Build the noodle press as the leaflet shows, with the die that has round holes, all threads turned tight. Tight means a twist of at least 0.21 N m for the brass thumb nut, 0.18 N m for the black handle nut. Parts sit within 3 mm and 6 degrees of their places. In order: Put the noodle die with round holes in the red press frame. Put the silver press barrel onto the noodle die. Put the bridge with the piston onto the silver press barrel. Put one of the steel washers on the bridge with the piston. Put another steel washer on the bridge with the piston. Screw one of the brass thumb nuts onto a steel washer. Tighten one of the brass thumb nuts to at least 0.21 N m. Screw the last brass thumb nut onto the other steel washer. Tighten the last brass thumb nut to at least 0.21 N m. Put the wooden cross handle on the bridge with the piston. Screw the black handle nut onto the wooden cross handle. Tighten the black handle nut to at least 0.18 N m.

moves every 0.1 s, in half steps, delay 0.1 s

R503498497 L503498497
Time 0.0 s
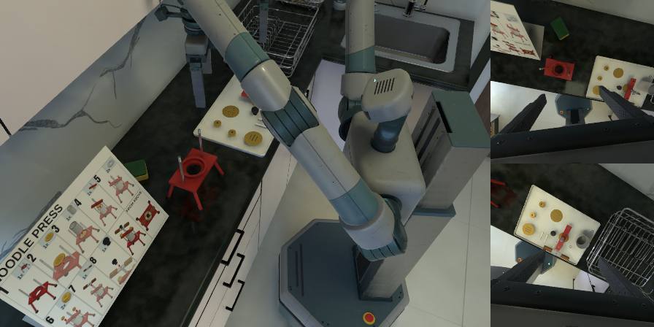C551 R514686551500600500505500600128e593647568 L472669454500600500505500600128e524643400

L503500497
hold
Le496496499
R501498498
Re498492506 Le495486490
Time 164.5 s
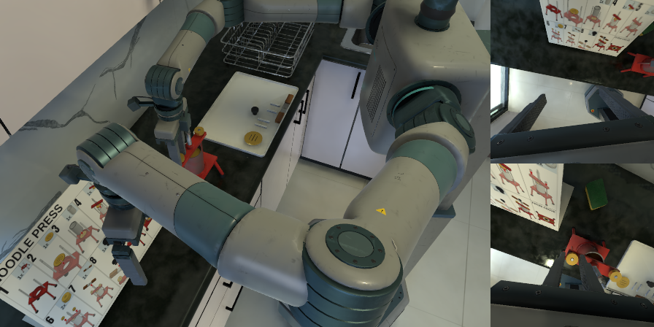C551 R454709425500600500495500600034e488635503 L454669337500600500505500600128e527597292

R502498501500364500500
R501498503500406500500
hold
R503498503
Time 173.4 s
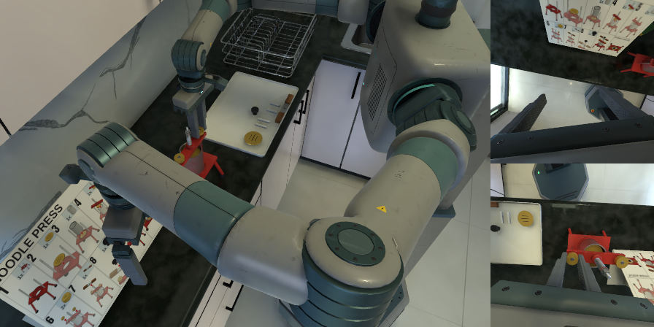C551 R465709452500600500452500412026e494639531 L454669337500600500505500600128e527597292

hold
R504498501500504500516
hold
R504498501
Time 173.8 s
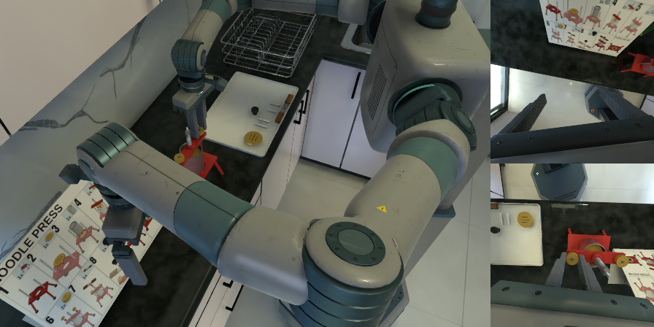C551 R465709452500600500450500413042e494639531 L454669337500600500505500600128e527597292

hold
hold
hold
R503480503
R507462505500498500500
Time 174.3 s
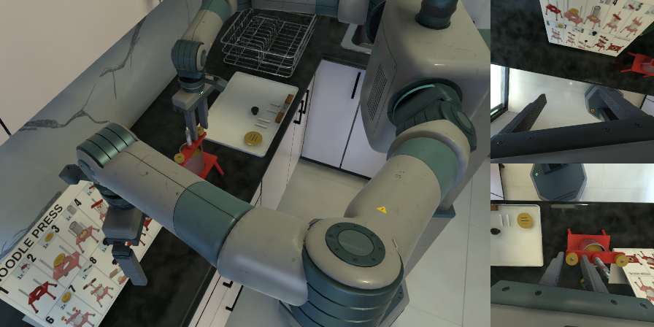C551 R465709452500600500449501414042e494639531 L454669337500600500505500600128e527597292

R516446515499492502500
R529448529499484502500
R551466550498470499500
R572488569498456499500e535490574
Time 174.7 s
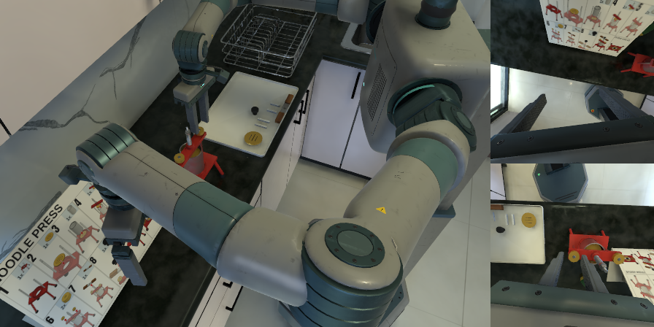C551 R467702453500600500453500412042e495636534 L454669337500600500505500600128e527597292

R585512585501444498500
R593530592500438500500
R596544594501436498500
R597552592501434498500
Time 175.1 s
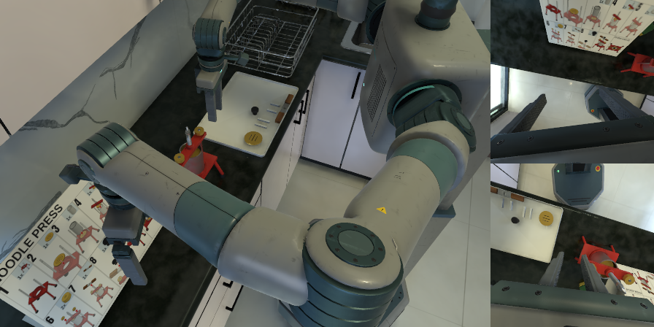C551 R479703465500600500479500402042e502635547 L454669337500600500505500600128e527597292

R595558591501434498500
R591562590501436498500
R592566588501436498500
R590566587500438500500
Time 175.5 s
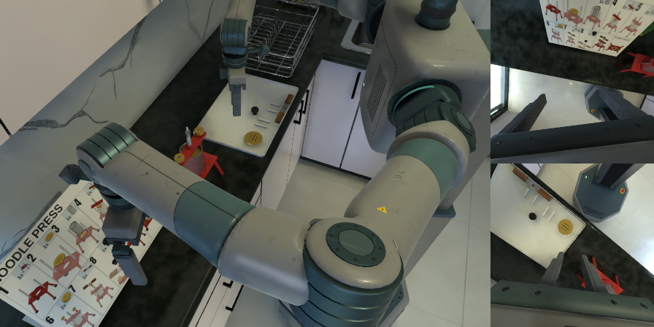C551 R496713482500600500520500402042e517642567 L454669337500600500505500600128e527597292

R591570585500438500500e590526576
R589570585500438500500e592520571
R587572584501438498500
R587574584501438498500
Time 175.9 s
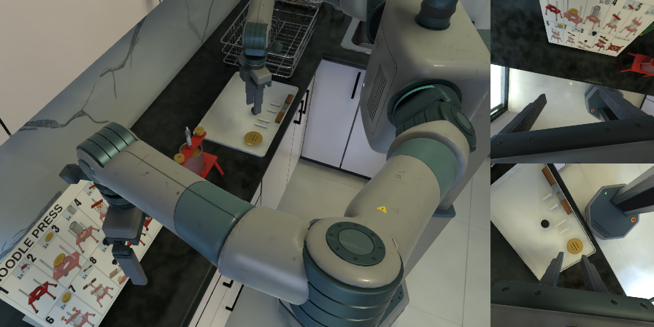C551 R510725496500600500553500416042e532646579 L454669337500600500505500600128e527597292

R585576583500440500500
R586578581500440500500
R581578579500442500500
R575576572500446500500
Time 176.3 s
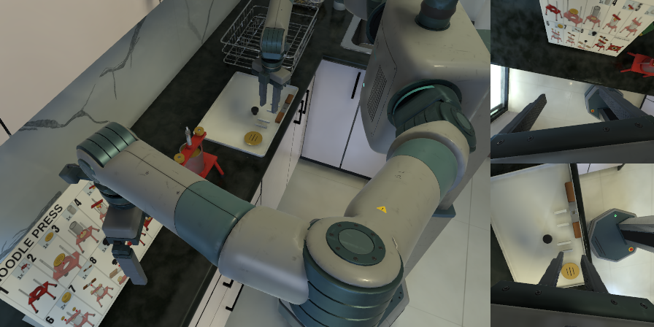C551 R523738510500600500579500439042e550649589 L454669337500600500505500600128e527597292

R559564558500458500500
R544550541502470501500
R526530521
R513514510500492500500
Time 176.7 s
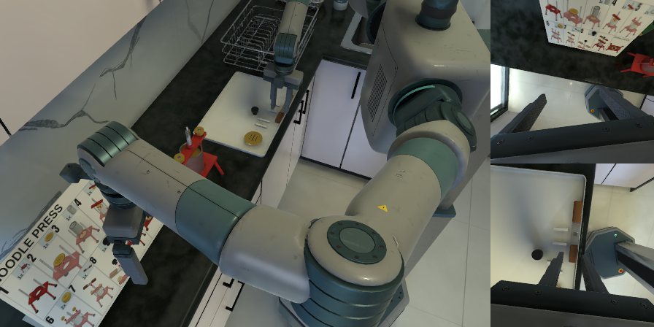C551 R533748519500600500591500459042e561650593 L454669337500600500505500600128e526597292

R504504501
hold
hold
hold
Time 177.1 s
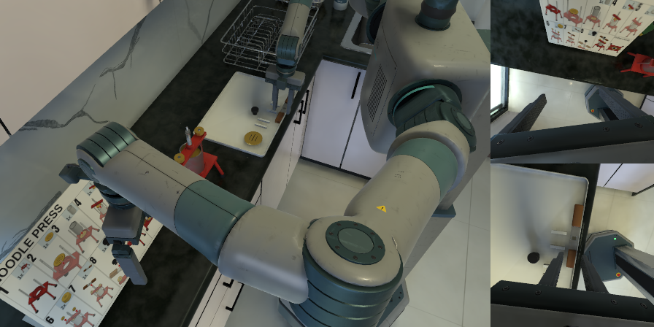C551 R533750520500600500592500461042e562650594 L454669337500600500505500600128e526597292

hold
R501498498
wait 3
R503512499500498500492e489502496
R503526499e482508491
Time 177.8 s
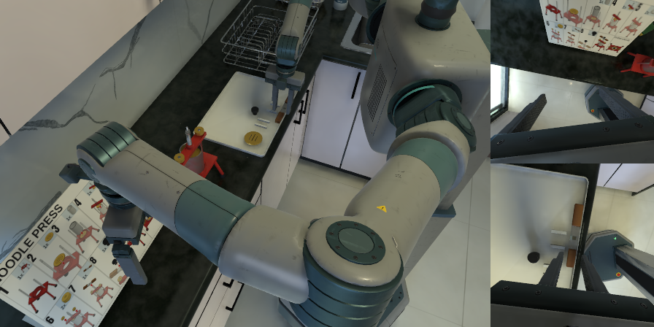C551 R533750520500600500592500461039e561650593 L454669337500600500505500600128e526597292

R503534499
R500532500
R502522501
hold
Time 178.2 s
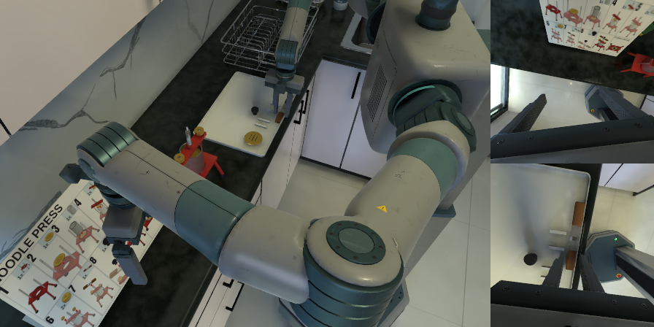C551 R533755520500600500592500462034e559652592 L454669337500600500505500600128e526597292

hold
hold
hold
R503498499500500500493
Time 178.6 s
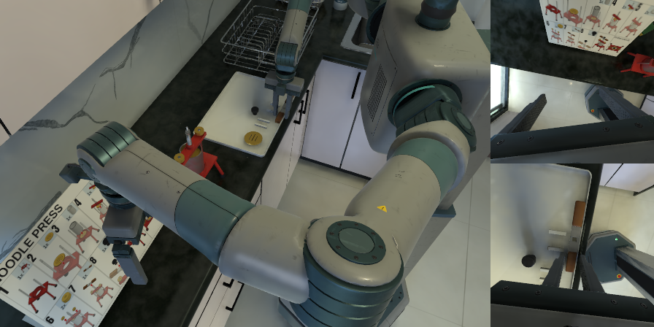C551 R533756520500600500592500462034e559652592 L454669337500600500505500600128e526597292

hold
R503498499500500500493
hold
R502500501500500500493
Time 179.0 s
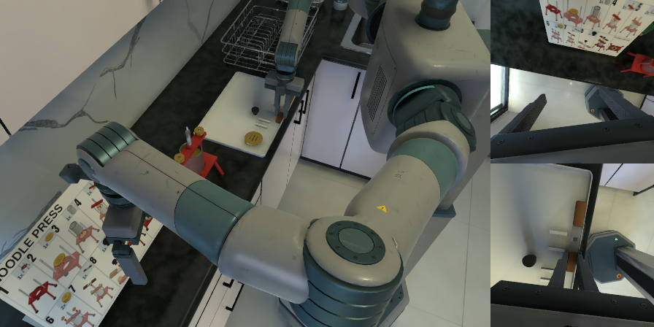C551 R533756520500600500592500462022e559652592 L454669337500600500505500600128e526597292

hold
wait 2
R502484501
R500466500
R496440505
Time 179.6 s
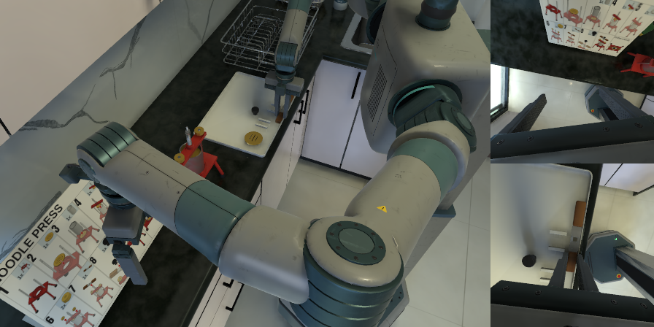C551 R533755520500600500592500462021e560652593 L454669337500600500505500600128e526597292

R489422513
R469414529
R448420544
R426442563
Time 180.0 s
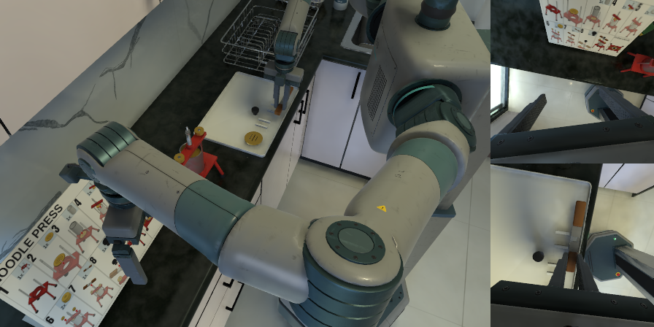C551 R531745522500600500592500462021e563647595 L454669337500600500505500600128e526597292

R410466576
R406500581502500501500
R414528576e481494495
R434554558
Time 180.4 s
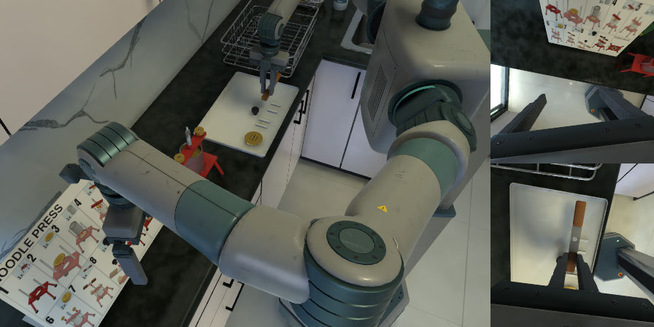C551 R518738533501600499592499462021e566641596 L454669337500600500505500600128e526597292

R456570541
R479574522
R493568508
R501552503
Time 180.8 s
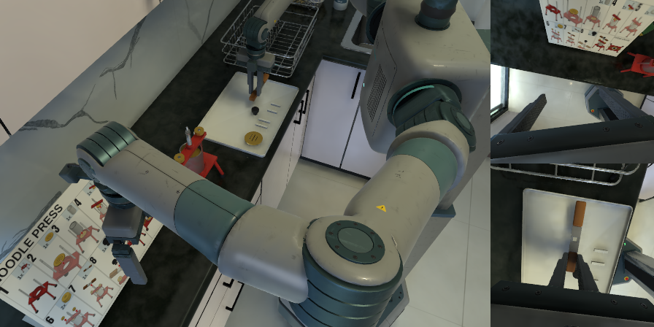C551 R508748541501600500592499462021e562643595 L454669337500600500505500600128e526597292

R503536499
R503520499
hold
hold
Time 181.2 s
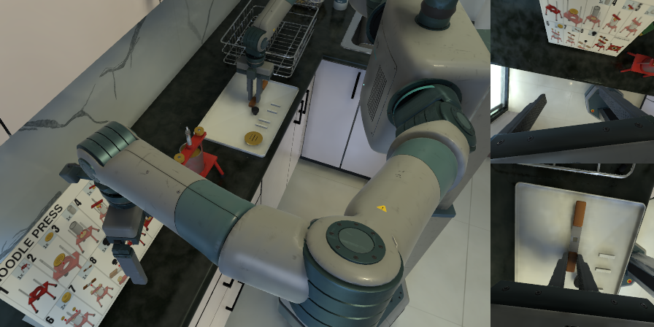C551 R508756541500600500592500462021e560646594 L454669337500600500505500600128e527597292

hold
R502500501500500500519
hold
hold
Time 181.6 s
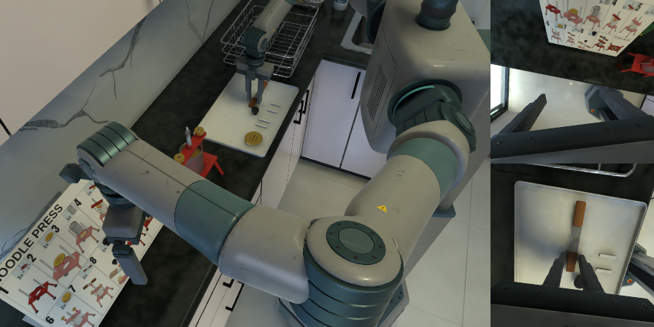C551 R508756541500600500592500462040e560646594 L454669337500600500505500600128e526597292

hold
R503498499
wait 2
R508502512
R514504525
R519506540
R522508543
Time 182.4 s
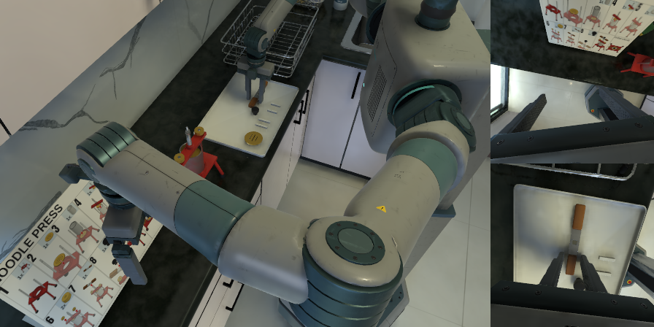C551 R509756543500600500592500462040e561646594 L454669337500600500505500600128e526597292

R520508542
R519508538
R513504527
hold
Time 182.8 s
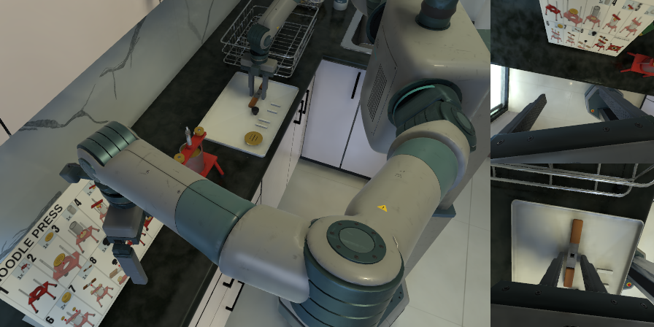C551 R512758550500600500592500462040e567645596 L454669337500600500505500600128e527597292

hold
hold
hold
R501498498500502500493
hold
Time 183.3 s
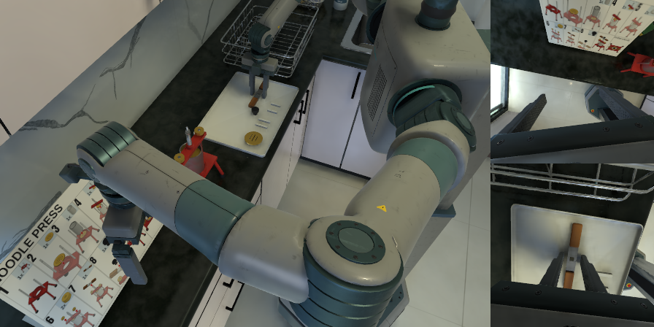C551 R512758551500600500592500462039e568645596 L454669337500600500505500600128e526597292

R501498498500500500493
hold
R503498499500500500493
hold
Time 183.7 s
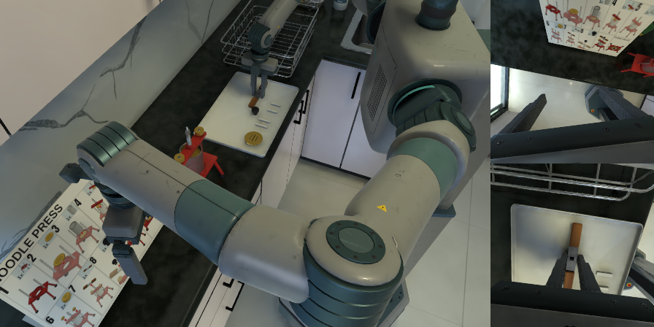C551 R512758551500600500592500461026e568645596 L454669337500600500505500600128e526597292

R502498501500500500493
hold
hold
R503498499500500500504
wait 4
